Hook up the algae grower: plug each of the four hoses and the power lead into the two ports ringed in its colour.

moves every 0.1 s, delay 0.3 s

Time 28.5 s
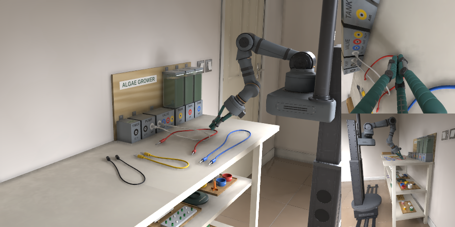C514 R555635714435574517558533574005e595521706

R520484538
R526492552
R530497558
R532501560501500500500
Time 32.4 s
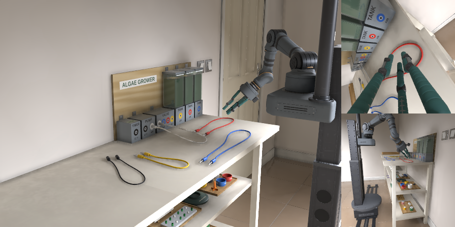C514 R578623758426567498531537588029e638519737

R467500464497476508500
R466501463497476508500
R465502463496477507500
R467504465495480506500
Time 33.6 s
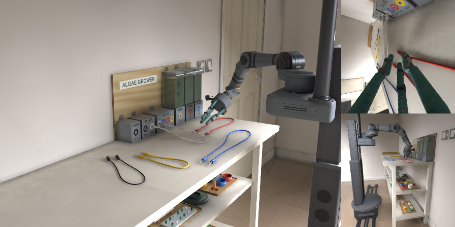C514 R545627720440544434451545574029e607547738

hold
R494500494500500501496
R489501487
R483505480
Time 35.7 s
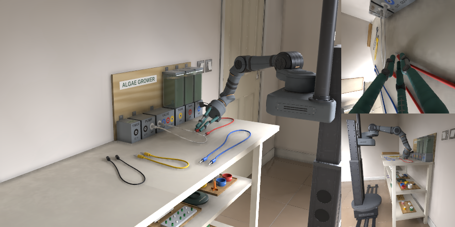C514 R537634709439543433450545574017e599551734

R500500501
R500493501
R500486501500501500500
R501481505500506500500
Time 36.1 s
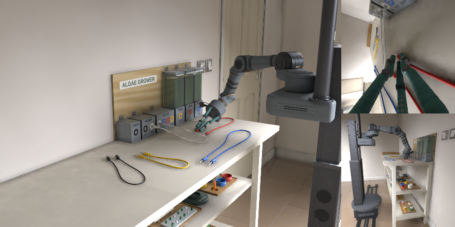C514 R537634710439543433450545574016e599551734

R503480512499512500500
R506484521499518501500
R508489527500522501500e526482501
R509493529500524500500
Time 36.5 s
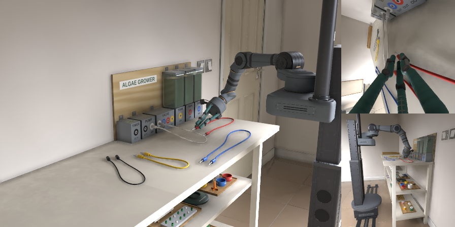C514 R537628712435544438456545578016e602542735

R509495528500524500500
R508497526499524500500
R506498525499524500500
R507499525500524500500
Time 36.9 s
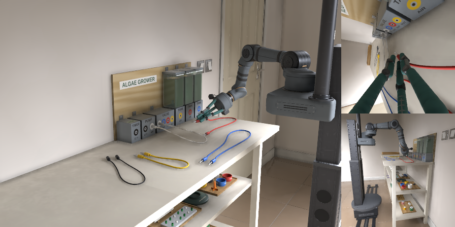C514 R540624723418543462483545588016e612534735

R507498525500524500500
R507499526500525501500
R506499527500525501500
R506500527500524500500
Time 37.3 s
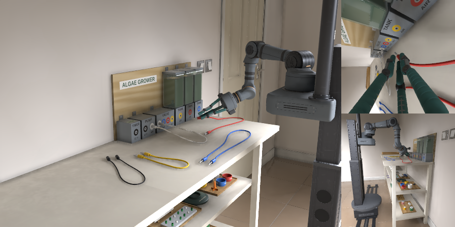C514 R543623734410543493515545588016e613531733

R504500526500522500500
R502500524500519500500
R501500522500517500500
R498500520500515501500
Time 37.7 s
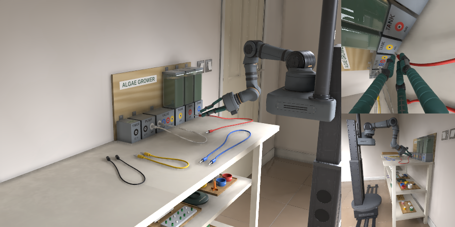C514 R546623745414544525545545577016e607531728

R496501517500512501500
R494502513500509500500
R494503509500507500500
R496502505
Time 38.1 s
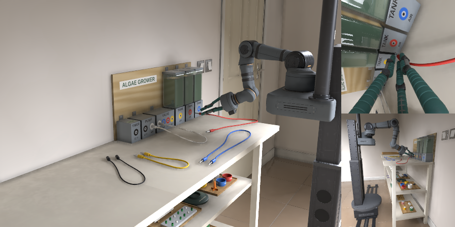C514 R546623754422543545562545564016e600532724

hold
hold
hold
R496499501499501499500
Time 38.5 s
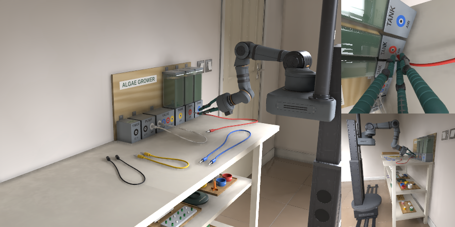C514 R544624758426543551567545559016e597532723

R492499503499502499500
R490500504
R491500506
R492499507
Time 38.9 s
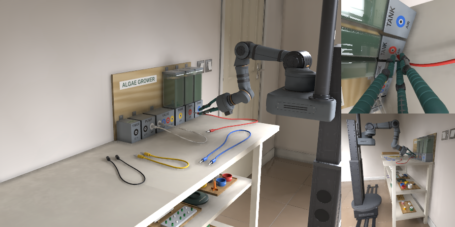C514 R543624758426544551567545558016e595531722

R492499506
R490500506
R488500507
R486499508
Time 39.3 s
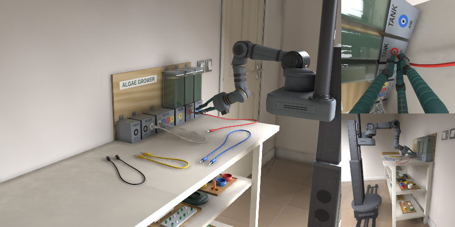C514 R539624761427544552568545558016e594531722

R484498509
R482498510
R479497512
R477497513
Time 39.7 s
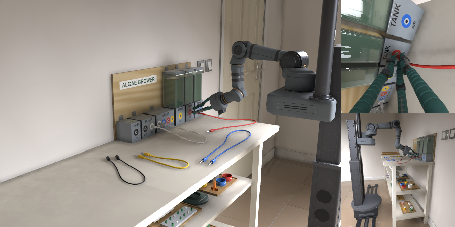C514 R535624763427545552569545557016e592531722

R480496511
R481496509
hold
R487497506503499503500
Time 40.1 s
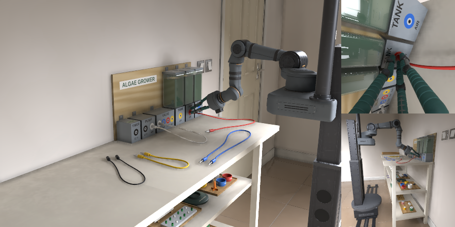C514 R532624765428547551570544556016e591530723

R492498503
R497499501
R501500499
R501500498
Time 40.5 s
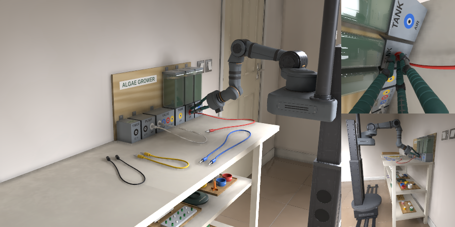C514 R532624765429548551570544556016e591530722

R501500498
hold
hold
R501500498500499500513
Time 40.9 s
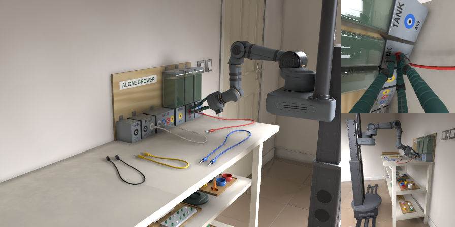C514 R532624765427545552569545557016e591531723

hold
hold
hold
hold
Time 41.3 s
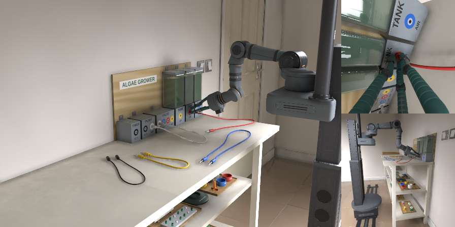C514 R533624765427545552568545558023e592531723

hold
R503497499
R505490497
R509484492500498500500
R514482486500494500500
